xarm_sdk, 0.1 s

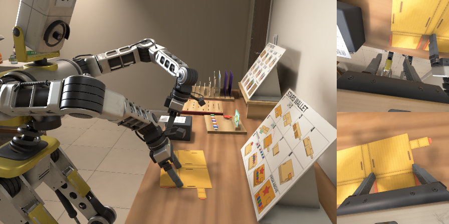R 509 -14 15, 49 11 -86, 21 -98 0, 103. L 441 157 109, -30 -2 -95, 6 -100 0, 60. Base. Camera 635 -805 505, -19 93 -32, 98 20 1
right.set_servo_cartesian([509.0, -14.1, 15.4, -180.0, -30.3, 12.0])
right.set_gripper_position(794)
left.set_servo_cartesian([440.9, 157.1, 108.9, -179.8, 17.8, 3.6])
left.set_gripper_position(460)
base.move(0.0, 0.0, 0.0)

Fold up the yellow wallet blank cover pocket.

right.set_servo_cartesian([508.1, -14.7, 12.4, -179.9, -29.9, 11.7])
right.set_gripper_position(780)
left.set_servo_cartesian([441.2, 157.1, 108.6, -179.8, 17.8, 3.6])
